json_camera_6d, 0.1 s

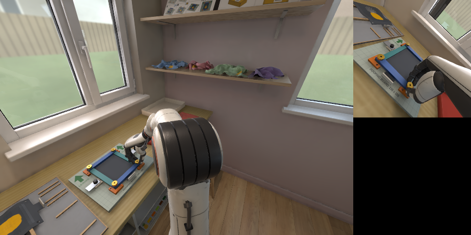R -222 243 770, 0 87 50, -96 -14 26, 16, tips 21 48 176, 33 86 178, 9 84 177, -14 60 80, -31 59 72. Base. Camera 1452, 0 -87 -49
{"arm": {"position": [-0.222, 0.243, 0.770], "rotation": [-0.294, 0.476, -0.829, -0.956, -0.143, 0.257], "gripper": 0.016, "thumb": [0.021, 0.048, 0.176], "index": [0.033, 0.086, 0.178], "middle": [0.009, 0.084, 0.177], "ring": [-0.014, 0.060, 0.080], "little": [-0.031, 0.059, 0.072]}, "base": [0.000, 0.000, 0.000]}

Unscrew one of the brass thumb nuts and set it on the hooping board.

{"arm": {"position": [-0.223, 0.243, 0.770], "rotation": [0.068, 0.480, -0.874, -0.998, 0.036, -0.058], "gripper": 0.001, "thumb": [0.022, 0.063, 0.171], "index": [0.032, 0.077, 0.175], "middle": [0.009, 0.078, 0.174], "ring": [-0.014, 0.060, 0.079], "little": [-0.030, 0.059, 0.072]}, "base": [0.000, 0.000, 0.000]}
